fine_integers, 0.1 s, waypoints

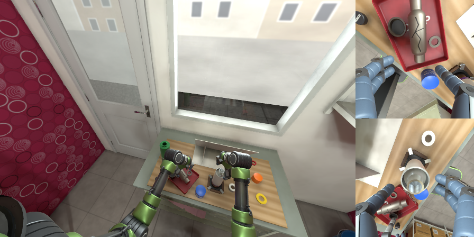R 517 -235 223, -1 -2 -100, -93 -37 1, 75, tips 0 -47 145, 12 45 147, -12 46 147. L 519 -3 164, 0 0 -100, 47 -88 0, 75, tips 0 47 146, 12 -45 147, -12 -45 147. Base. Camera 118 6 982, 75 6 -66, 8 -100 0
51734,-23545,22325,25861,-17458,128,7490,0,-4669,14507,1152,4512,14679,-1151,4550,14658,51928,-271,16433,-30445,-7627,-11,7491,0,4663,14563,1152,-4534,14656,-1151,-4542,14653,0,0,0

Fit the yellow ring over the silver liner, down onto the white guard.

51707,-23804,23398,25861,-17459,125,7343,0,-4369,14507,1152,4381,14679,-1152,4420,14658,51923,-276,16438,-30449,-7628,-11,7573,0,4754,14560,1152,-4567,14656,-1152,-4576,14653,0,-18,2
